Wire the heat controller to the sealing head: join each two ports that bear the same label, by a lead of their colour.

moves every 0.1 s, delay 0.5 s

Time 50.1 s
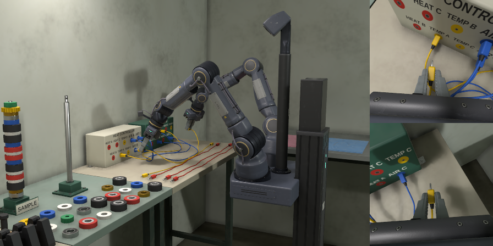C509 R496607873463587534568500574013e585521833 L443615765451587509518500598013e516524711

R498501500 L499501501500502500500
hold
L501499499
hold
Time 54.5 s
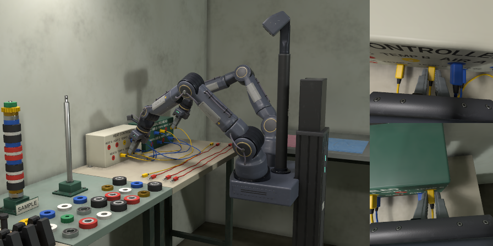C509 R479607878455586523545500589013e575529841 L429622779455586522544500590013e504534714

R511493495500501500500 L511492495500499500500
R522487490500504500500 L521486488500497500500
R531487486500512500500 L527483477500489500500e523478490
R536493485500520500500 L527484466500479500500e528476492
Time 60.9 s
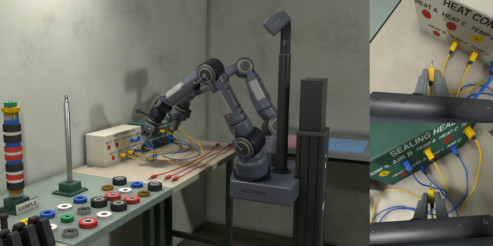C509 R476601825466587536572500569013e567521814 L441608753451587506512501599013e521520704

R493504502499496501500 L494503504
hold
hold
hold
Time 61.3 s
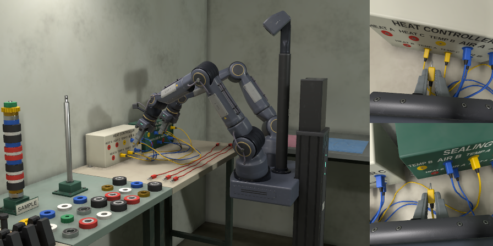C509 R462605818457587525549499587013e559527816 L436606766454587519538500592013e515524705

R497500502501500500500 L497499503
R493500504 L493499505e491508502
R491501506 L491499506e489509503
R492500506 L491499505500501500500e491507505
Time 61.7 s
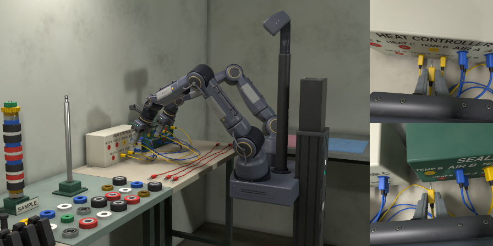C509 R459607818455587522545501589013e558528817 L434608767455587522543500590013e513525705

R492499506500500500500 L491498506
R491499505 L491499505
R490500505 L491499505
R490499506 L490499506
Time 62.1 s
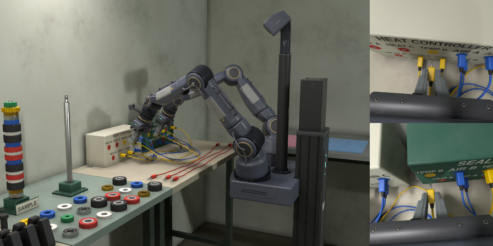C509 R457607820455586523545500589013e556530817 L432608769455587521543500590013e510527706

R489500506 L489499506
R487500507 L487499507
R490500506
L491499505
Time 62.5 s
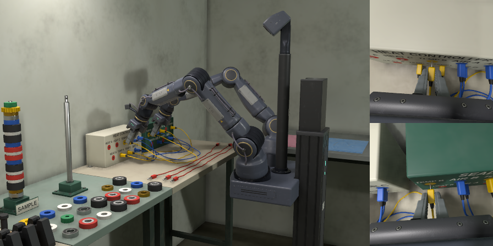C509 R453607822456587523545500589013e553533818 L428608771456587522544500590013e507530708

hold
hold
R497499502 L497499502
R502499499 L502499499
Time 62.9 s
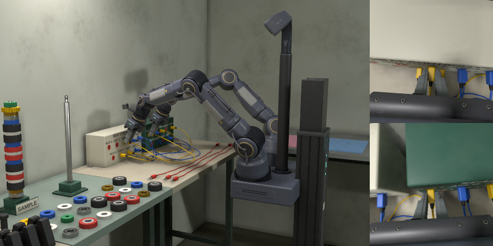C509 R451607823457588522545499589013e551535818 L426607772457588521544500590013e505532710

R503499499 L503499499
hold
hold
hold
hold
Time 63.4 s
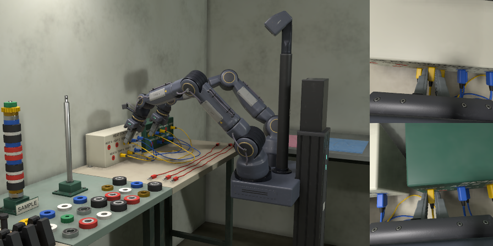C509 R451607823457587522545499589013e552534818 L426608772456587521544500590013e506531709

R503498499 L503498499
R504498499 L504498499
hold
hold
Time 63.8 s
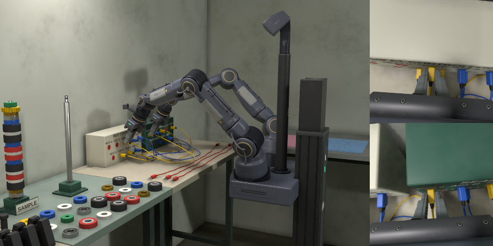C509 R451608823455587523545500589013e552533818 L426608772455587522544500590013e507530709

R504498499500500499510 L504498499500500499510
R504498499500500499504 L504498499500500499504
R503498499 L503498499
hold
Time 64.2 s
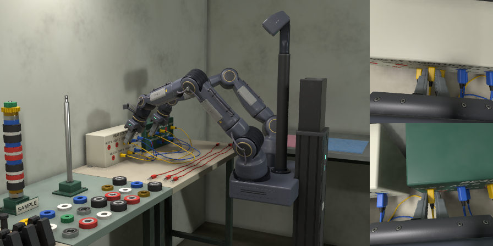C509 R451608823455586523545500590013e553533818 L426608772455586522544500590013e507530709

hold
R503497498 L503497499
R510494495500501500500 L510493496500499500500
R520488492500503500500 L520488490500497500500
R532484493500509500500 L528487481500490500500
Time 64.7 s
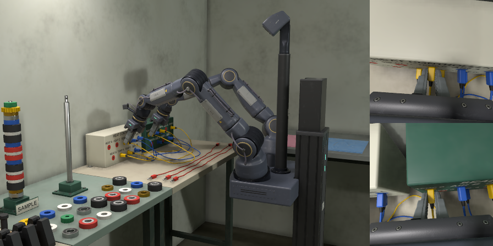C509 R452607822456587523544499590017e553533818 L426607772455587522544500590023e507530708

R540485499500516500500 L529491474499484500500
R546490510500521500500 L525498467499479500500
R548495520500524500500e525484498 L519505463500476500500
R547501525500524500500 L516508461500475500500
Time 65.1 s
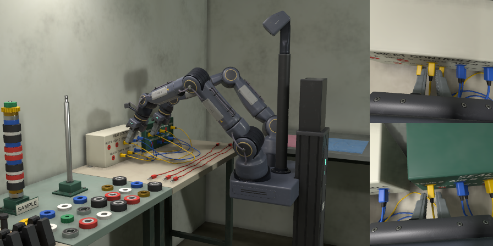C509 R456605820456587524546499589017e556529817 L431605769455587521542500591017e511527706

R547506525500524500507 L516509461500475500507
R546509524500524500500 L516509462500476500500
R546510525500524500500 L516509461500475500500
R547512525500524500500 L515508461500475500500
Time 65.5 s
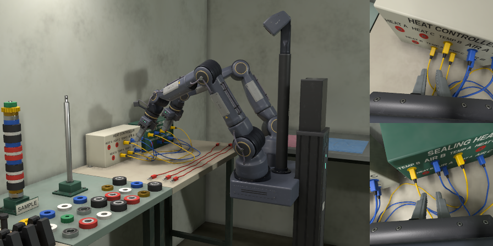C509 R475600824464587535570500572017e568521814 L441604756451587507514500599017e522519704

R546512524500523499500 L515508462499476500500
R547512525500524499500 L516509461500475500500
R546512525500524500500 L516509461500475500500
R547512524500524500500 L516509460500475500500
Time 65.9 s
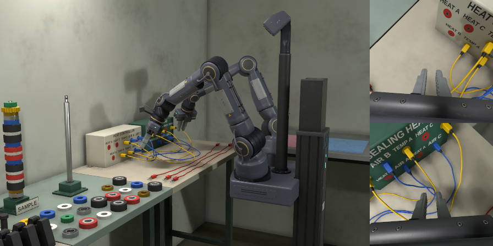C509 R495604835479586546591500542017e576516814 L448608739451587489476500597024e528516702

R546512524500523500500 L515508462500476500500
R544512523500522500500 L515508463500477500500
R539511521500520500500 L514508466500479500500
R535511518500519500500 L512509470500481500500e495503496
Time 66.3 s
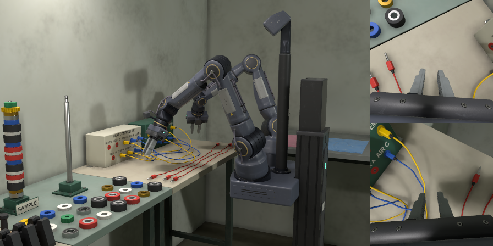C509 R517610848498587550600500504024e582515815 L455613720460587470439500579024e530515701

R528511514500515500500 L510509477499484500500
R519512509501511500500 L507511484499489500500
R512512506500508499500 L505511490500493500500
R505507502500504499500 L503507495500496500500
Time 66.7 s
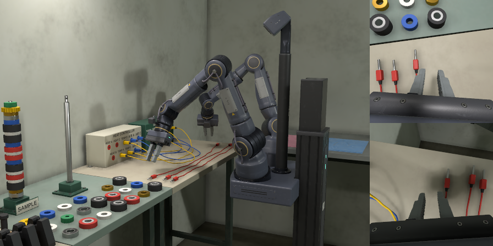C509 R535616857514587548596500471024e585514817 L461616704472587458416500554024e531515700

L501502499
hold
R501499500
hold
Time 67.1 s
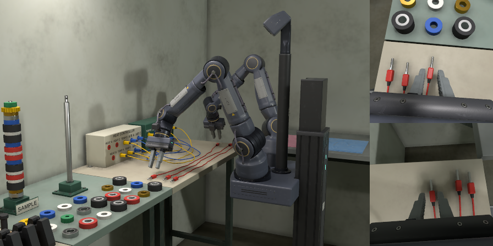C509 R542620861522586545590500457024e583515819 L464621699479586454409500542024e528517700

hold
R500500500 L500499500
R499500500 L499499501
hold
L500500500
R501500500
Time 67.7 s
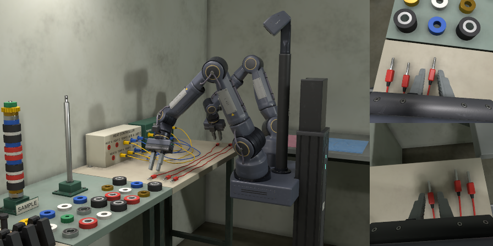C509 R542621861522586545590500456024e583515819 L464621698480586454409500540024e527517700

hold
R501503500500498501500 L501503500501503500500
R500510499500494501500 L502509500501509499500
R500515499500493501500 L502514500500511500500
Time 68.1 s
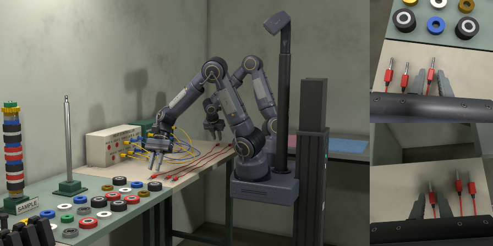C509 R542621861522586545590500456024e582516819 L463621699480586454409500541024e527517701

R501516499 L501516500
R501512500500499500500 L501512500
R501506499 L501506500
R501501499
L501499500
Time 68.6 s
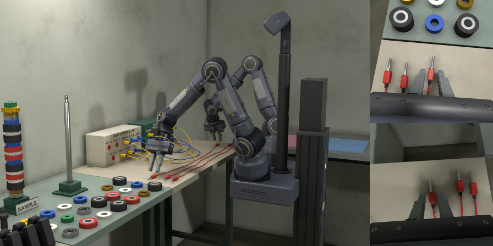C509 R541624861519586546592500462024e581516819 L464624699476587456412500548024e526517700

R500500500500500500476 L501499500500500500476
hold
R501499500
hold
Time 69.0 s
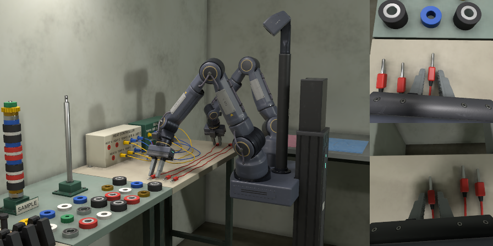C509 R542629861518586547593500463024e578517819 L464629699475587457414500551024e524518702

hold
L500499500
hold
hold
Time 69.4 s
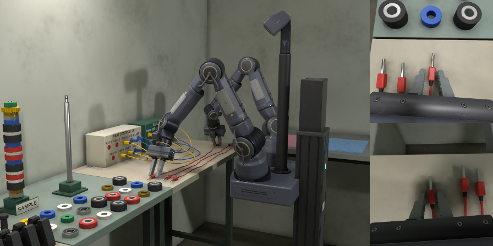C509 R541629861518586547593500463013e578517819 L464629699475587457414500551024e524518702

hold
hold
R498489498500496500500 L500489502500504500500
R493478495500491500500 L498480504500509500500
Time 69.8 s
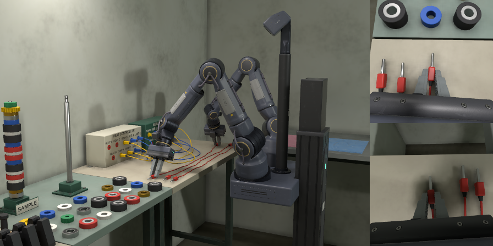C509 R541629861518586547593500463013e578517819 L464629699475587457414500551013e524518702

R483474488500485501500 L493479511501516500500
R470475481500478500500 L486482519500522500500
R462480476500475500500 L481489525500525500500
R459484473500475500500 L480495528500525500500
R457485472500474500500 L478498530500526500500
R458486472500475500500 L478498531500525501500
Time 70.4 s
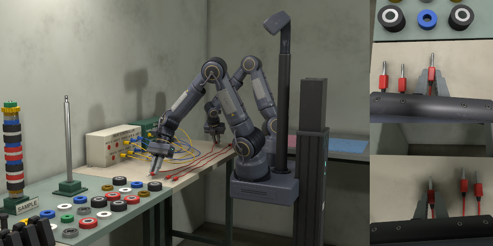C509 R539623860514587548596500472013e585515818 L463623700471587460419500559013e529516698

R458487472500475501500 L478498531501525501500
R458486472500474501500 L478498531501526500500
R457486472500474500500 L478499531500526500500
R457486473500475500500 L478498531500526501500
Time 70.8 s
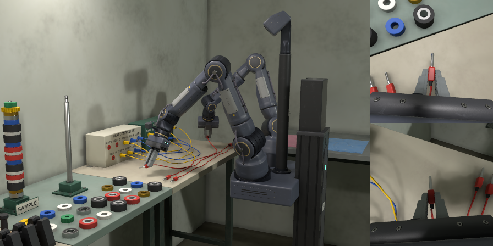C509 R522614849495587550600500509013e585514816 L454620711459587473446500584013e528516698

R457486473500474500500 L478498531500526500500
R459488473500475500500 L479498529500525500500
R459493476500476501500 L479499528500524501500
R458501481500478501500 L480500526501523501500
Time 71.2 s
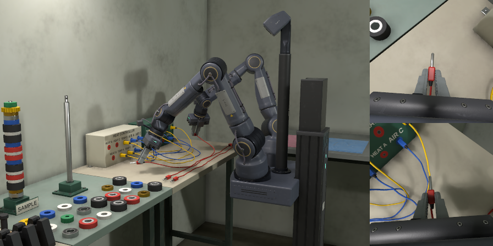C509 R504609836477586545589500546013e582515815 L444619725451587491481500598013e523519698

R464516493500484500500 L485502519500517500500
R471529503499490500500 L490503510500510500500
R478532508499494501500 L493503506500506500500
R484528508500497501500 L496503503500503500500
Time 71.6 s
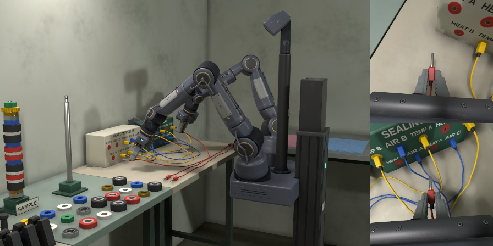C509 R485603824462587533565500576013e575518815 L434619738452587510520500598013e515524696

R489522507501498500500 L497501502500502501500
R493515505500498500500e488511506 L499501502
R497508504e494507506 L500500501500501500500
Re497503503
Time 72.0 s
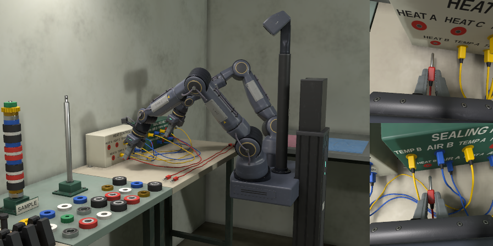C509 R469612822456587523547500588013e563525818 L427620745455587521541499591013e509530694

hold
hold
R498501502 L497500502
R494501504501501500500 L493500504
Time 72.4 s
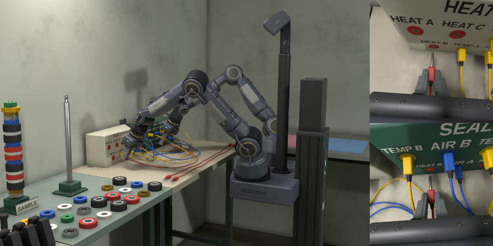C509 R464621825455587522544500590013e557529820 L425622746455587522544500590013e507531694

R491501505 L491499505
R491499504 L491499505
R492499505 L492499505500500501500
R491499505 L490499505
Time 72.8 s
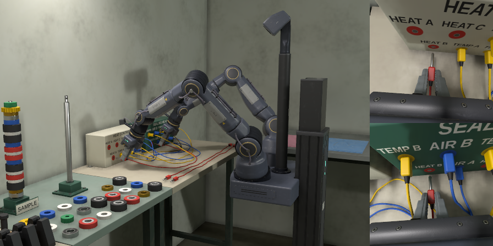C509 R464621825455587522544500590013e557530820 L425622746455587522544499590013e507531694

R491499505 L490499505
R490499506 L491499505
R489499507 L489499506
R489499507 L488499506
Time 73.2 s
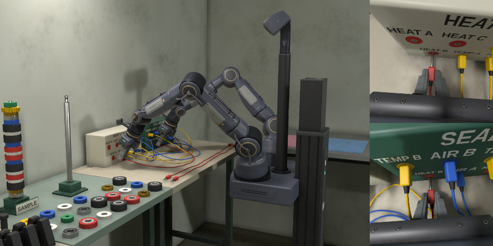C509 R460622827455586523545499589013e554532820 L421622748456587523544499590013e504534696

R486499508 L485499507
R485500508 L485499507
R488500507 L489499506
hold
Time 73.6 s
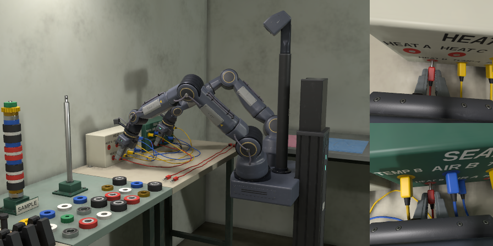C509 R457622828456587523545499589013e552535821 L418622750456587522544500590013e502536698

hold
R497500502 L497499502
R502500499 L502499499
R503499499 L503499499
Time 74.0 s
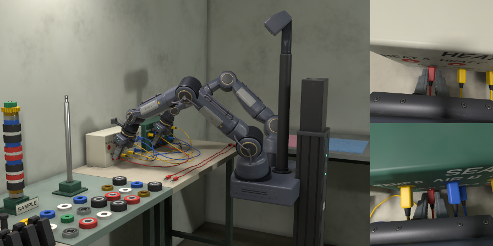C509 R454622830457587523545499589013e550537822 L415622751457588522544500590013e500538699

hold
R502499499500500501500 L502499500500500501500
hold
hold
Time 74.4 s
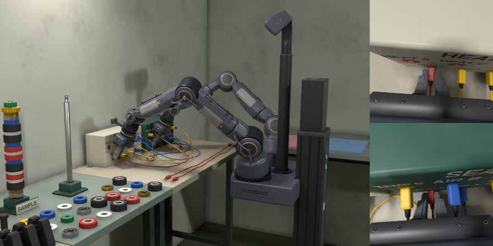C509 R454622830456587523545499589013e551536821 L415622751456587521544500590013e500537699

R502499500500500500510 L501499500500500500510
R501499500500500500504 L501499500500500500504
L501499500
hold
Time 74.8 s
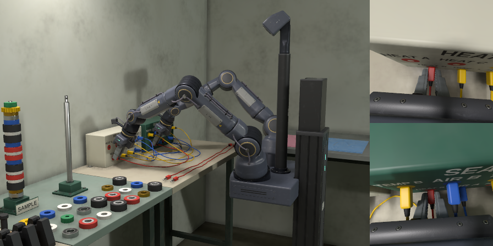C509 R454622830455587523545500589013e551536821 L415622751455587521544500590013e501536699

hold
R502497499 L502498500
R507488497 L506495497
R514477494 L512491494
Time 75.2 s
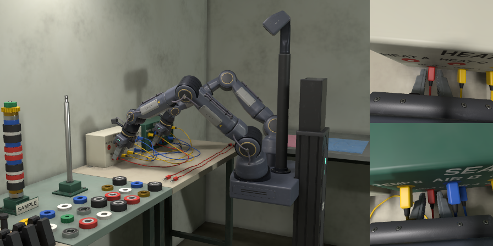C509 R455622829456587523545500589021e551536821 L416622751455587521544500590018e501537699

R521465490500503501500 L518488491500497501500
R527458489500506500500 L522487489500494500500e518484493
R535464495500511500500 L527489485500489500500
R543474503500517500500 L529493479500483500500
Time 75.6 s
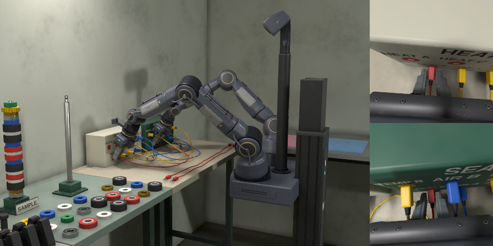C509 R456620829456587523545500589017e552534821 L416621750455587521544500590017e502536698

R549487511500521500500 L530496477500479500500
R552499516500523500505e528486498 L530499474500477500507
R553507520500523500500e524490500 L530501473500476500500
R551509519500523500500 L529501474500477500500
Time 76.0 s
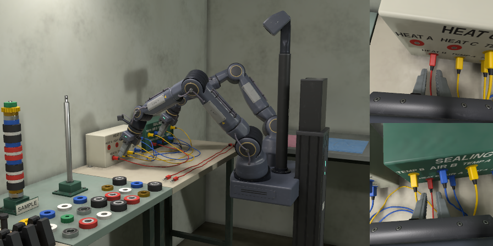C509 R467604825457586527553500585017e565524818 L426617745453587517535500594017e510528696

R551510519500523499500 L529501473500477500500
R552511519500523499500 L530500473500476500500
R551511519500523500500 L529500474500477500500
R552511519500523500500 L530501473500476500500
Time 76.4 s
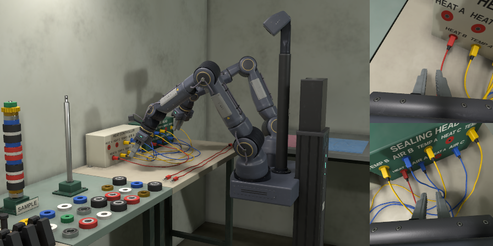C509 R489602832468586539577500563017e578517816 L438616734450586501502500600024e522520698

R552511519500523500500 L530501473500476500500
R551511519500523500500 L529501473500477500500
R551511519500523500500 L529501473500477500500
R551511519499523500500 L529501473500477499500
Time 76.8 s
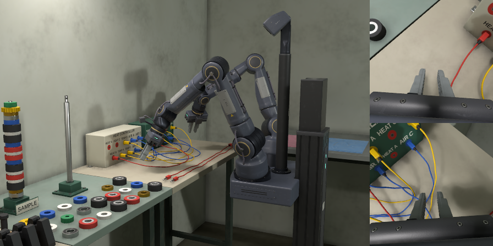C509 R511607840483586548594500533022e586514816 L451616723452586484468500595024e529516698

R550510518499522500500 L528501474500477499500
R546509516500520500500 L526501477500479500500
R540510514500519499500 L523503479500482500500
R532511511500516499500 L519505483500485500500
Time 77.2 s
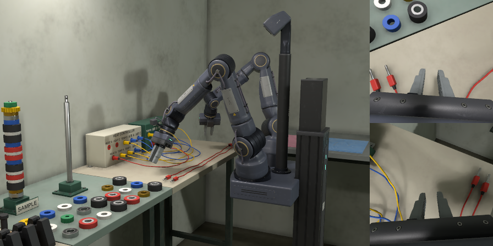C509 R533612849500586551600501499022e594512818 L464617711460586469437500578024e535514695

R521512508500511500500 L513508488500488500500
R513512504500508500500 L509510492500492500500
R507507501 L505507496500496500500
R503502500
